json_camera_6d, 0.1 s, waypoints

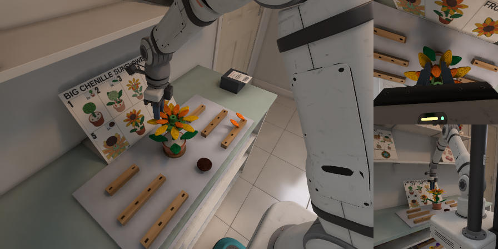R -97 -40 666, -8 69 72, 26 -68 69, 23. Base. Camera 644, 2 -70 -71
{"arm": {"position": [-0.097, -0.040, 0.666], "rotation": [-0.964, -0.238, 0.123, 0.255, -0.681, 0.686], "gripper": 0.023}, "base": [0.000, 0.000, 0.000]}

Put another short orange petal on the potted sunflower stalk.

{"arm": {"position": [-0.097, -0.041, 0.665], "rotation": [-0.963, -0.239, 0.121, 0.255, -0.681, 0.686], "gripper": 0.025}, "base": [0.000, 0.000, 0.000]}
